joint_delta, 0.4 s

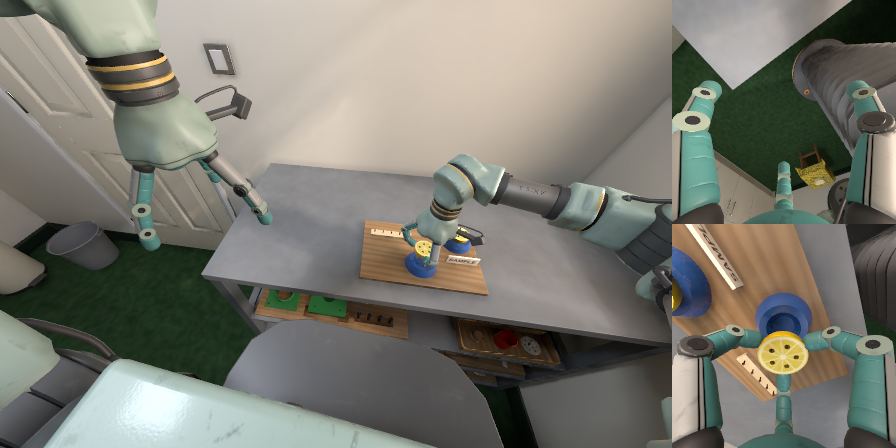R joints 86 32 -94 101 -126 103 92, 496 -137 934, 0 0 -100, -57 82 0, 48, tips 0 -34 136, 27 15 133, -27 15 133. L joints -18 131 49 130 -75 99 -59, 294 244 1206, 0 0 -100, 0 -100 0, 142, tips 0 82 147, 71 -41 147, -71 -41 147. Torso joints 397. Base. Camera 102 17 1431, 66 15 -74, 22 -98 0

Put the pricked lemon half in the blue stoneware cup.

R493514497508496494497485t500503498i494497498m505498498 B500500500
